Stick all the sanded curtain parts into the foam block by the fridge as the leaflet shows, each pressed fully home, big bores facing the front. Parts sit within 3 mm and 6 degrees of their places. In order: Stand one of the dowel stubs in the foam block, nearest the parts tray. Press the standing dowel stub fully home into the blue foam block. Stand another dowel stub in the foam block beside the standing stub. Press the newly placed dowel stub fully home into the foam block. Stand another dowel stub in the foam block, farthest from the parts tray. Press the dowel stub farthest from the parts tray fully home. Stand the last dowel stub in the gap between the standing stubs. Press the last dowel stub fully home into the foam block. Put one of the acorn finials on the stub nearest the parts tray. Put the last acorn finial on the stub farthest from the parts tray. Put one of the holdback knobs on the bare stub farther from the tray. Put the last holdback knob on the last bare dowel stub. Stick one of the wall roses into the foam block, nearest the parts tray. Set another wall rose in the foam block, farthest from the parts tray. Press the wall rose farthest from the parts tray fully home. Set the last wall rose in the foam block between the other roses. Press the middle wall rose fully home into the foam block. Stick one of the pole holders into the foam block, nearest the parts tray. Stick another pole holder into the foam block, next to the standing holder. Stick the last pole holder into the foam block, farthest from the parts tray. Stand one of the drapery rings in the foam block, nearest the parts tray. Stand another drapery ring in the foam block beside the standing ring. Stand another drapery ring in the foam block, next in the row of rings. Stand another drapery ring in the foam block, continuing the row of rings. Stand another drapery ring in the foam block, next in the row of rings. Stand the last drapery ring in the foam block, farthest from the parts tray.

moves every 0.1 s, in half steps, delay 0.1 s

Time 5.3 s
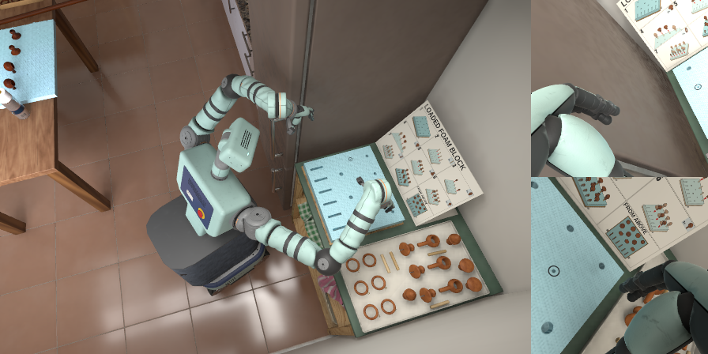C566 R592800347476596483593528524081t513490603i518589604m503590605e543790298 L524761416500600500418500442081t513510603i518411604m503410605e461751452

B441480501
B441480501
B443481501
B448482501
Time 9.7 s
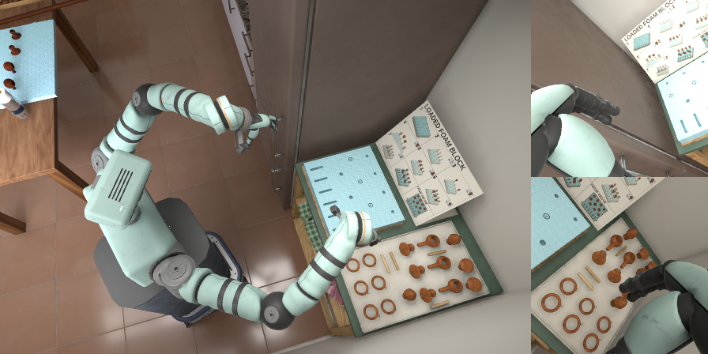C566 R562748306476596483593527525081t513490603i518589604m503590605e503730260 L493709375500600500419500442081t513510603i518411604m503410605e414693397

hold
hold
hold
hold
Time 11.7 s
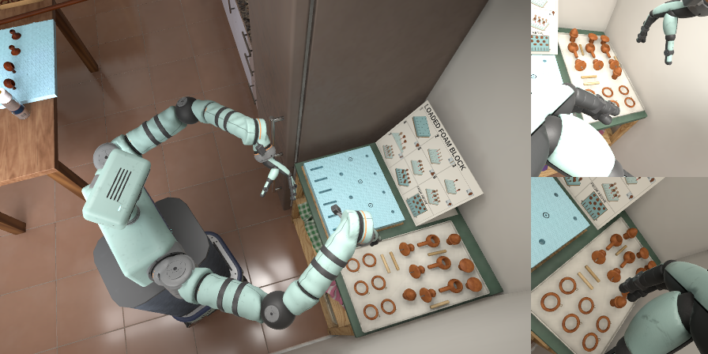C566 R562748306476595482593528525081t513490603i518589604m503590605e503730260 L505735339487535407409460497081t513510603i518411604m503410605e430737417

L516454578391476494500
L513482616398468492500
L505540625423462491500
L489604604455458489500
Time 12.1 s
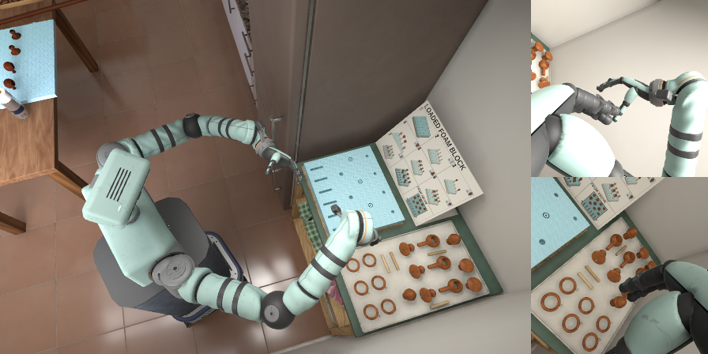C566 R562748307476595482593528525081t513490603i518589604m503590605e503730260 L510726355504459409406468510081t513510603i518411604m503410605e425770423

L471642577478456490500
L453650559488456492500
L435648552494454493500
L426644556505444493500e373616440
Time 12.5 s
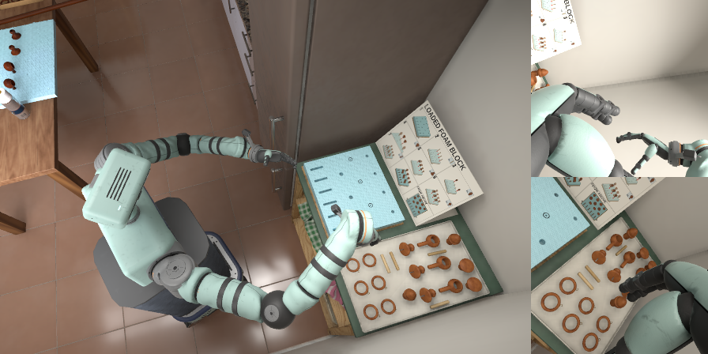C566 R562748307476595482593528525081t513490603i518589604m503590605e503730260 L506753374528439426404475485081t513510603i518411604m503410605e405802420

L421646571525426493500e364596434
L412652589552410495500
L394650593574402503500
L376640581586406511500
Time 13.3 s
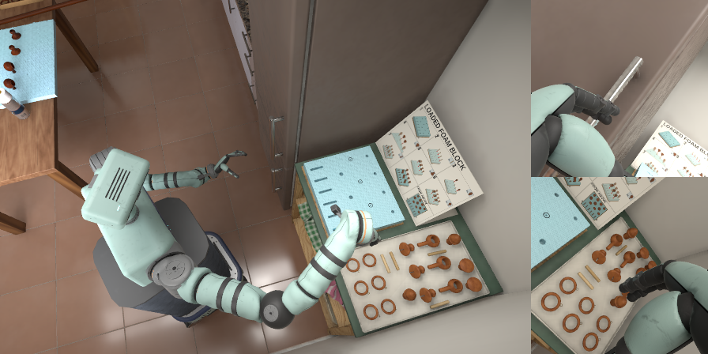C566 R562748306476595482593528525081t513490603i518589604m503590605e503730261 L463820407596496471474534410081t513510603i518411604m503410605e343828390

L351632522561474567500e397460417
L341636520554482577500e409450423
L328632517547488582500e418444427
L320620510541494581500e429440431
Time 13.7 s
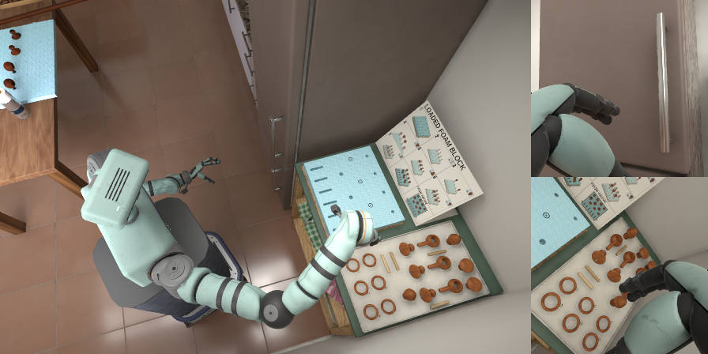C566 R562748306476595482593528525081t513490603i518589604m503590605e503730261 L430851414586550501467558426081t513510603i518411604m503410605e320819372

L317602505535498581500
L322582500528502576500
L331562494523504571500
L345544491519504562500
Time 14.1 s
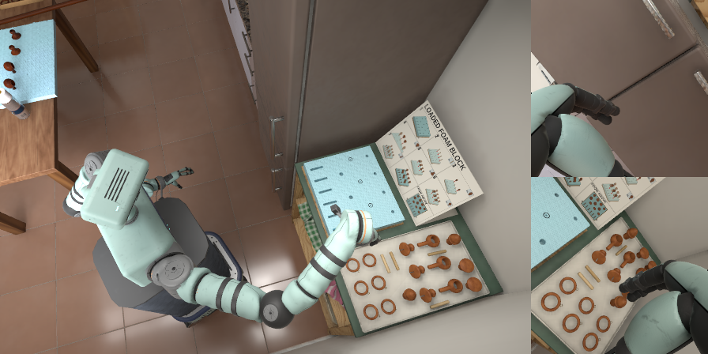C566 R562748307476595482593528525081t513490603i518589604m503590605e503730261 L390875416544587522436548440081t513510603i518411604m503410605e306806359

L365528491513504553500
L388516492509504545500
L413508493507504535500
L440504494505504524500
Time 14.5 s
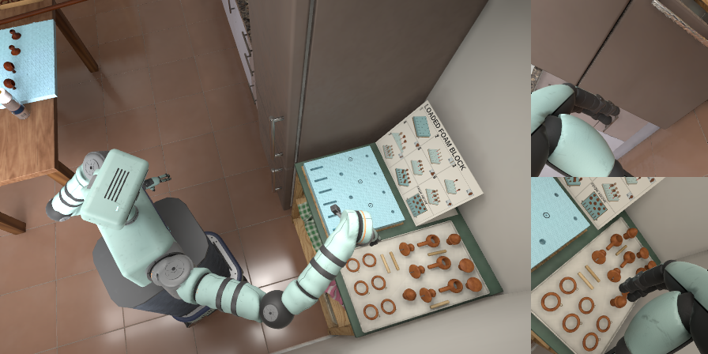C566 R562748306476595482593528525081t513490603i518589604m503590605e503730261 L359882414508595531419524447081t513510603i518411604m503410605e300795351

L467502497503502514500
hold
L498498500
hold
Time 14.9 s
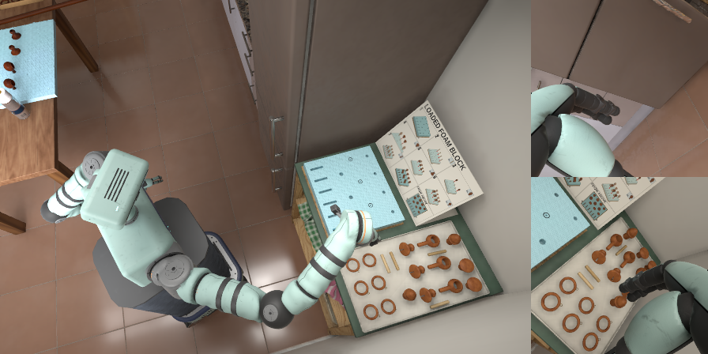C566 R562748306476595482593528525081t513490603i518589604m503590605e503730261 L350883413498594533415516449081t513510603i518411604m503410605e299792349

hold
hold
hold
L498496500
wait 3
E504510
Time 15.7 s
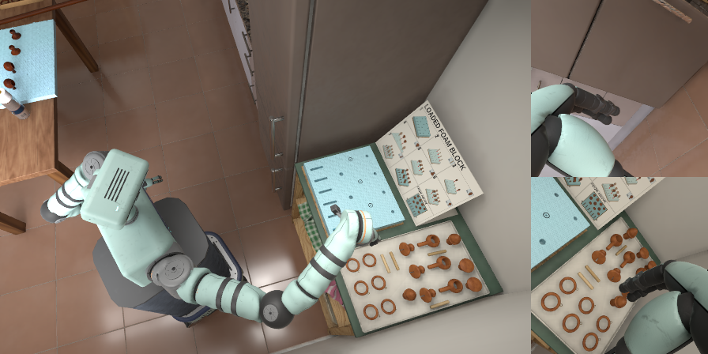C566 R562748306476595482593528525081t513490603i518589604m503590605e503730261 L350883413497594533415516449081t513510603i518411604m503410605e299792349

E512533
E521559
E525571
E521561
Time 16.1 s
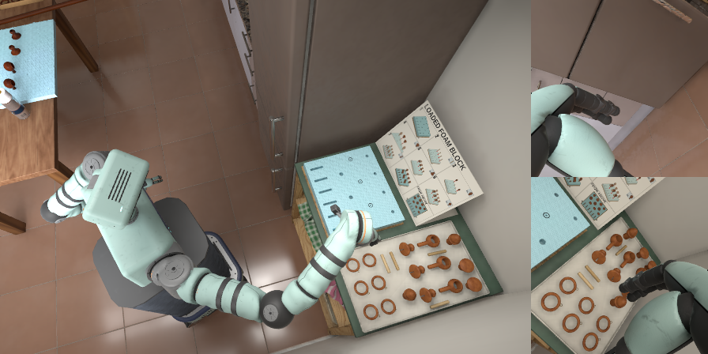C566 R562748306476595482593528525081t513490603i518589604m503590605e503730261 L350883413497594533415516449081t513510603i518411604m503410605e299792349

hold
hold
hold
hold
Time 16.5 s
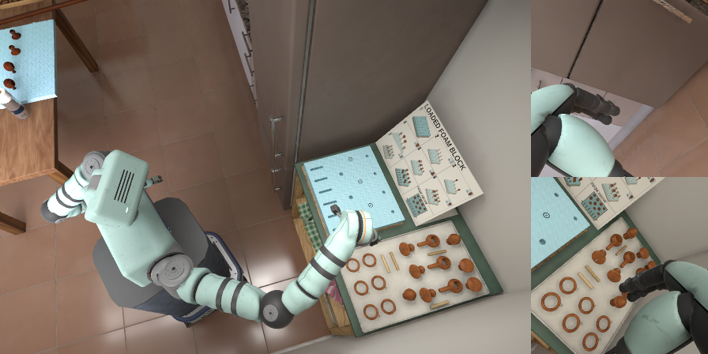C566 R562748306476595482593528525081t513490603i518589604m503590605e503730261 L350883413497594533415516449081t513510603i518411604m503410605e299792349

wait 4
Ri499500500m500490501
Ri497500500m500463490
Ri496500500m501451469
Ri496500500m502464462
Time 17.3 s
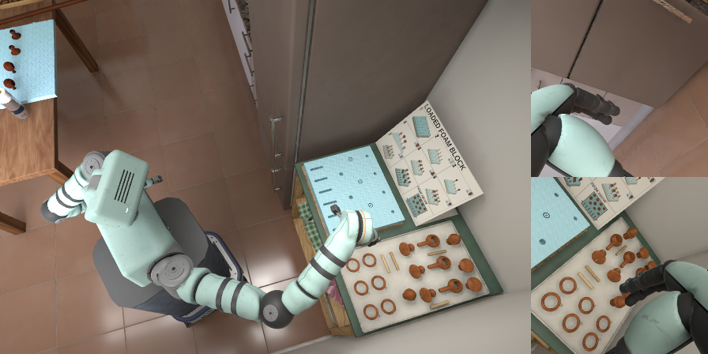C566 R562748306476595482593528525079t513490603i517589604m503574605e503730261 L350883413497594533415516449081t513510603i518411604m503410605e299792349

Rm501484471
hold
Rm500498494
Rm500499496
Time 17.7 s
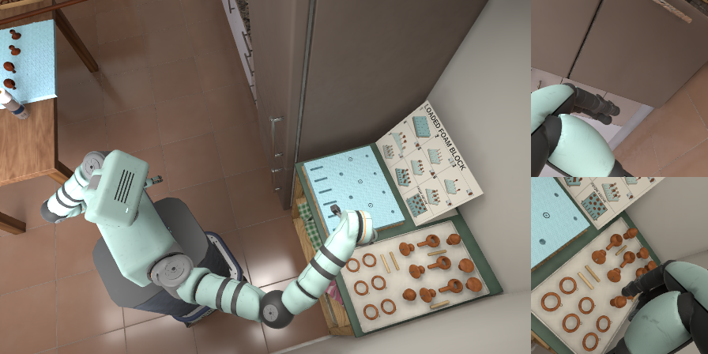C566 R562748306476595482593528525061t513489603i513588604m505537566e503730261 L350883413497594533415516449081t513510603i518411604m503410605e299792349

B502500499
B509499498
B518499495
B528498492
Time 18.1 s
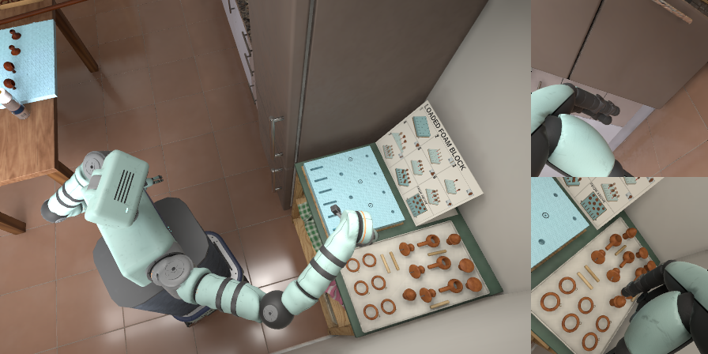C566 R562747306476596482593527525060t513489603i513588604m505536563e504730262 L351883414498594534415516449081t513510603i518411604m503410605e300792350

B539497489
B547496487
B553496485
B559496483
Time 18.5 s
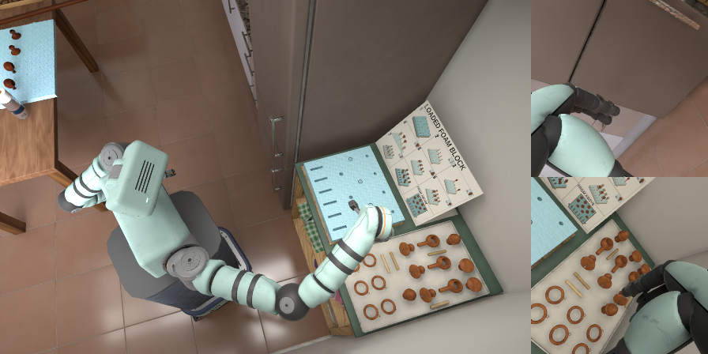C566 R576748310476596483594528522060t513489603i513588604m505536562e517730267 L369883424499594533414516452081t513510603i518411604m503410605e315792362

B563495482
B564495482
B565495482
B564495482
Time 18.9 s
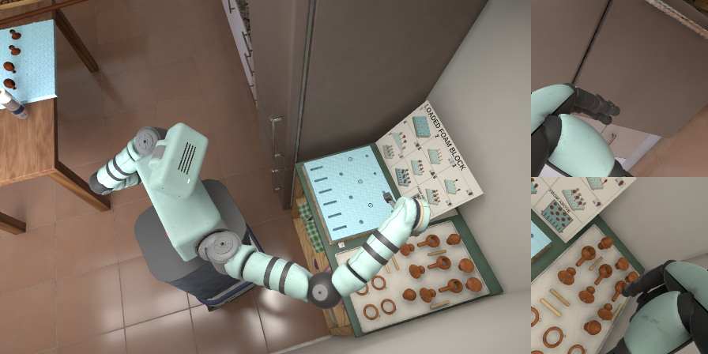C566 R599748313475595484595528517060t513489603i513588604m505536562e537730273 L398883439501594533411516457081t513510603i518411604m503410605e341792380

B561495483
B557495484
B550496486
B542497488
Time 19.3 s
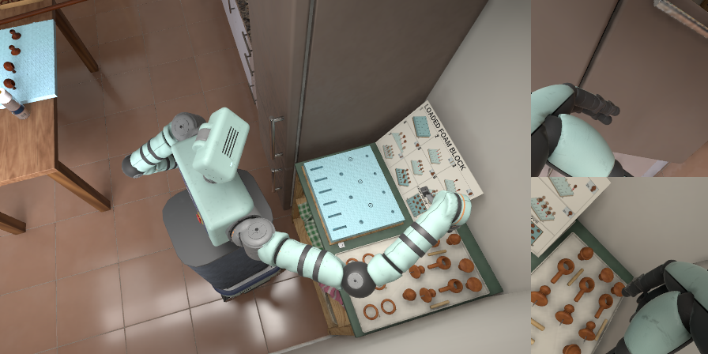C566 R623748316474595486595528511060t513489603i513588604m505536562e558730279 L428883452502594533409516462081t513510603i518411604m503410605e368792396

B533498490
B524498493
B514499497
hold
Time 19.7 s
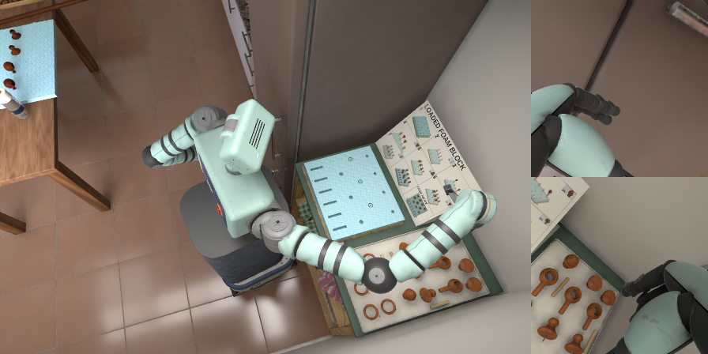C566 R635748317473595486596528508060t513489603i513588604m505536562e569730281 L445883459503594533408515464081t513510603i518411604m503410605e383792404

hold
hold
hold
hold
